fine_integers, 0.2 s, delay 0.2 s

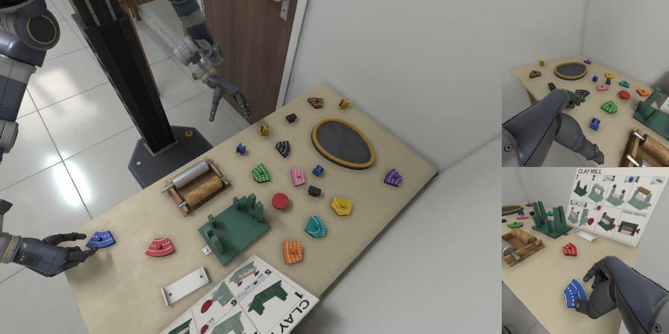R 519 -417 848, -12 54 -83, 98 22 0, 23, tips 15 20 124, 15 72 125, 6 44 74, -10 40 66, -21 39 60. L 461 121 922, 59 -41 -70, -57 -82 0, 96, tips 15 12 123, 21 -106 124, 4 -106 125, -13 -107 122, -28 -104 102. Base. Camera 890 -203 1522, -35 36 -87, 66 75 5
51911,-41687,84842,-16500,-20648,-4954,2262,1548,2030,12433,1524,7233,12523,645,4351,7437,-964,3977,6606,-2084,3911,5972,46053,12088,92180,25739,-8102,10886,9600,1502,1200,12308,2110,-10568,12423,400,-10621,12530,-1256,-10690,12154,-2816,-10437,10222,0,0,0

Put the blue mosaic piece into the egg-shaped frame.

51874,-41509,84507,-16530,-20646,-4931,2144,1543,2294,12432,1535,7050,12511,625,4333,7505,-971,3975,6614,-2058,3915,5982,46064,12085,92165,25733,-8094,10875,9600,1501,1195,12310,2110,-10562,12425,400,-10616,12531,-1257,-10691,12154,-2816,-10435,10223,1,0,0
